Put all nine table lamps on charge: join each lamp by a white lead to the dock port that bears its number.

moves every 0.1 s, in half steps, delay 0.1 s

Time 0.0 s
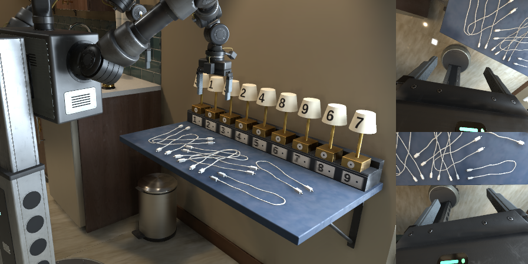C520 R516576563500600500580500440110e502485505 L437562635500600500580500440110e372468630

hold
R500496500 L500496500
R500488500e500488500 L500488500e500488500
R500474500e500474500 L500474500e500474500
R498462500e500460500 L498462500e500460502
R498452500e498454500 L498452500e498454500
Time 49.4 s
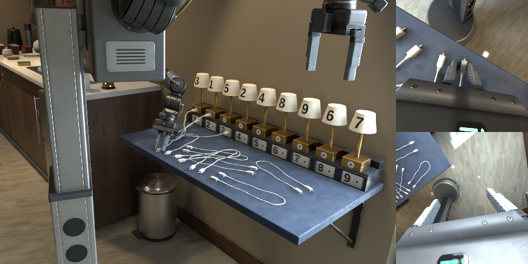C520 R570532440500600500535500406110e527441399 L462650615476589462416500554025e434549653

L500498500500500500475
hold
hold
hold
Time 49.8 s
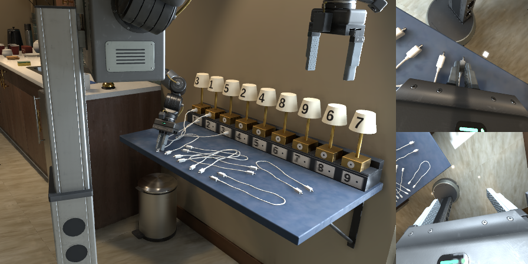C520 R570532440500600500535500406110e527441399 L462650615475589462416500554012e434549653

L500496500
L502476502500496500500
L506454506500488500500
L513450515500478500500
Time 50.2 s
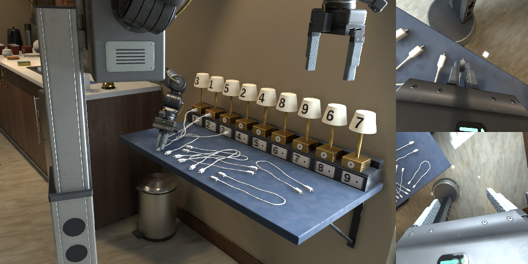C520 R570532440500600500535500406110e527441399 L463646616477589461414500551012e433546655

L518462524500468500500
L524478528500462500500
L524488530498458500500
L526492532500458500500
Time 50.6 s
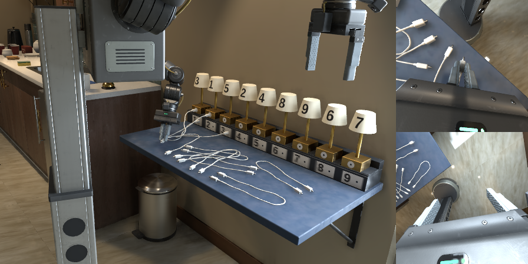C520 R569532440500600500535500406110e527441399 L466641620485589457405500533012e429542657

L526492532500458500500
L524492530500460500500
L524490530500458500500
L526492530500460500500
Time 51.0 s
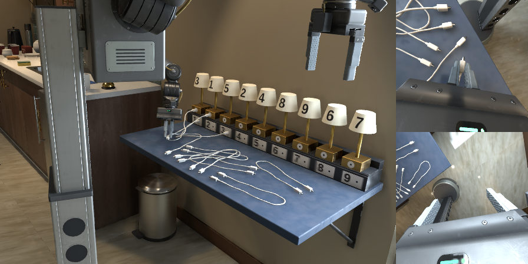C520 R570532440500600500535500406110e527441399 L471639626498589455400500505012e425540658

L526492532500460500500
L526492532500458498500
L524492530500458498500
L526490530500458500500
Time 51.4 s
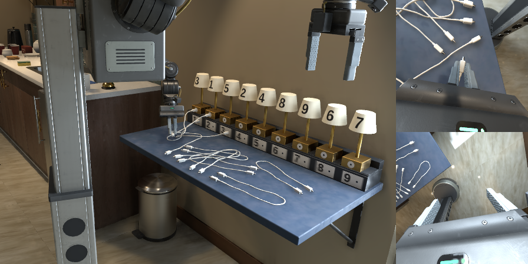C520 R570532440500600500535500406110e527441399 L476638632511589456403500476012e421538659

L526490530500458500500
L526490530500458500500
L526492530500460498500
L526492532500460500500
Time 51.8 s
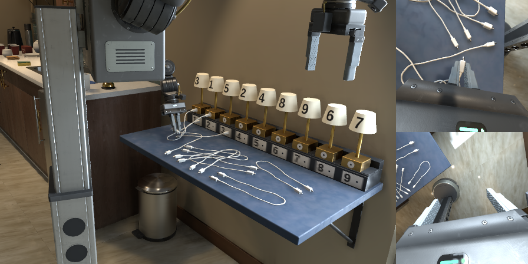C520 R570532440500600500535500406110e527441399 L482635639524589461415500447012e416536659

L526492532500458500500
L526492532502458500500
L524492530502458500500
L526490530500458500500e492490503
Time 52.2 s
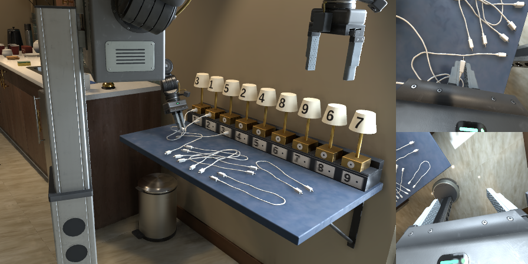C520 R570532440500600500535500406110e527441399 L486634644532589469431500428012e414535659

L524490530500460498500
L526490532500460498500
L526492532500458500500
L526492530500458500500
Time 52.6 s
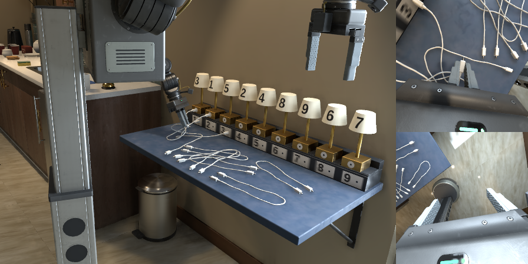C520 R570532440500600500535500406110e527441399 L491632651540589479453500412012e413534659

L526492530500460500500
L526492530500460500500
L526492530500460500500
L526490530502458500500
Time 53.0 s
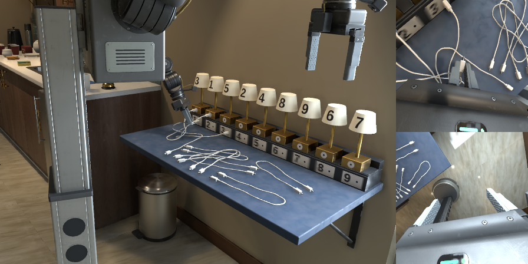C520 R570532440500600500535500406110e527441399 L496631657545589491480500402012e413535659

L524490530502458500500
L526490530500458500500
L526492530500460500500
L526492530500460500500
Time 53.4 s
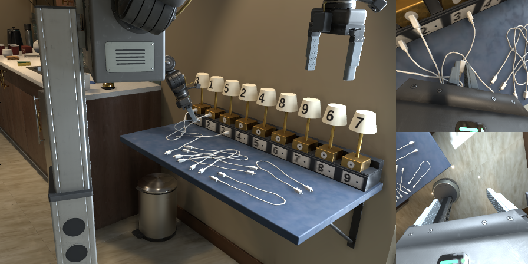C520 R570532440500600500535500406110e527441399 L501629663545589504509500400012e414537658

L526492530502460500500
L526492530500458500500
L526490532500458500500
L526490532500458500500
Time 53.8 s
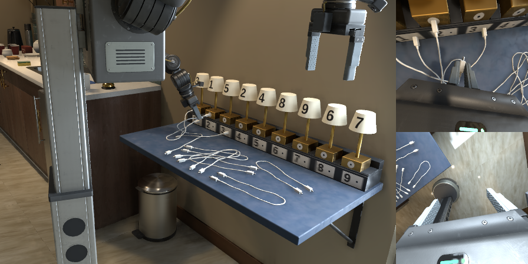C520 R570532440500600500535500406110e527441399 L506628669542589516536500407012e418540657

L526494532502460500500
L535506539500462500500
L542522546500466500500
L545550544500478500500
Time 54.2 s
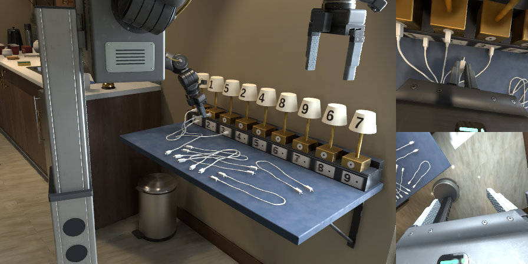C520 R569532440500600500535500406110e527441399 L514628677536589527562499421012e428547655

L537576535
L522582522e548536472
L509570509e534528477
L500542502
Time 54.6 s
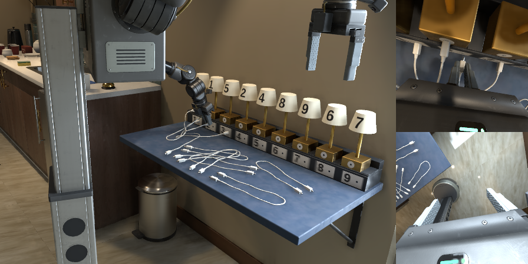C520 R570532440500600500535500406110e527441399 L519643682534589529565500424012e439554649

hold
hold
hold
hold
L502500504
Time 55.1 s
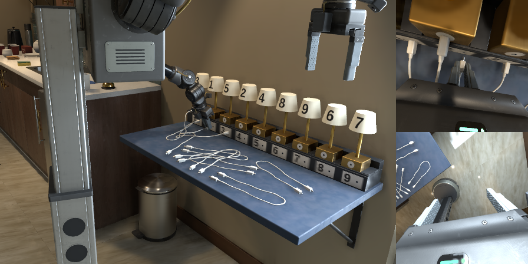C520 R570532440500600500535500406110e527441399 L519645682535589529565500424012e439555648

L504498506
L507498507
L509498507
L511500509
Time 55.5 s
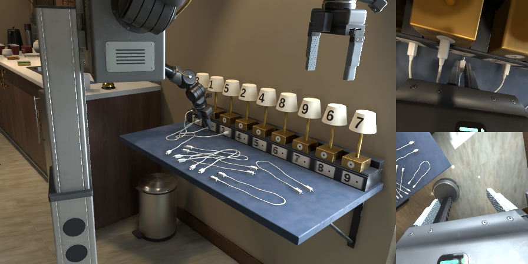C520 R570532440500600500535500406110e527441399 L520645683535589529565500424012e440555648

L513500513
L519500514
L521502516
hold
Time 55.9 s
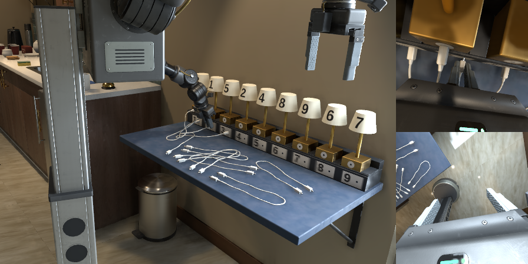C520 R569532440500600500535500406110e527441399 L521645685534590529565500424012e444555647

L515502511
L509502509
R502500502
hold
